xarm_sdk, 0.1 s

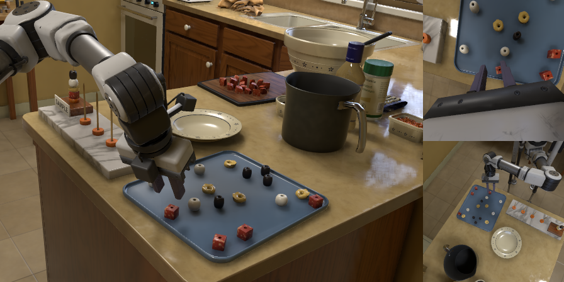R 605 -182 56, 44 16 -88, 34 -94 0, 30. Camera 142 -720 466, 66 63 -41, 71 -70 7
arm.set_servo_cartesian([604.7, -181.9, 56.0, -179.8, -27.8, 19.7])
arm.set_gripper_position(233)

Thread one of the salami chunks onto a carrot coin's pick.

arm.set_servo_cartesian([603.7, -193.8, 56.0, -179.8, -27.9, 19.7])
